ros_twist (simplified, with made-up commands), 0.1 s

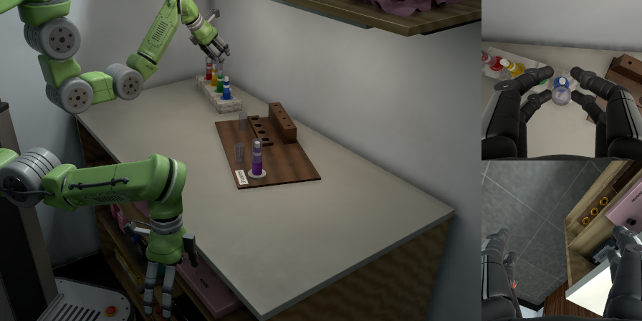R 581 -235 840, 0 0 -100, 0 100 0, 126, tips 18 -74 147, 18 74 147, -18 74 147, -18 -74 147. L 385 678 1006, 36 47 -80, 80 -60 0, 20, tips 18 18 146, 18 -18 147, -18 -20 147, -18 20 147. Base. Camera 920 -890 1556, -25 83 -51, 96 28 -1

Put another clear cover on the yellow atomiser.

right_twist: {linear: {x: 0.000, y: 0.000, z: 0.000}, angular: {x: 0.00, y: 0.00, z: 0.00}}
right_gripper: {position: 0.126}
right_thumb: {thumb_x: 0.000, thumb_y: 0.000, thumb_z: 0.000}
right_index: {index_x: 0.000, index_y: 0.000, index_z: 0.000}
right_middle: {middle_x: 0.000, middle_y: 0.000, middle_z: 0.000}
right_ring: {ring_x: 0.000, ring_y: 0.000, ring_z: 0.000}
left_twist: {linear: {x: -0.117, y: 0.182, z: 0.005}, angular: {x: -0.02, y: 0.01, z: 0.04}}
left_gripper: {position: 0.021}
left_thumb: {thumb_x: 0.000, thumb_y: 0.000, thumb_z: 0.000}
left_index: {index_x: 0.000, index_y: 0.000, index_z: 0.000}
left_middle: {middle_x: 0.000, middle_y: 0.000, middle_z: -0.010}
left_ring: {ring_x: 0.000, ring_y: 0.000, ring_z: 0.000}
cmd_vel: {linear: {x: 0.000, y: 0.000}, angular: {z: 0.00}}
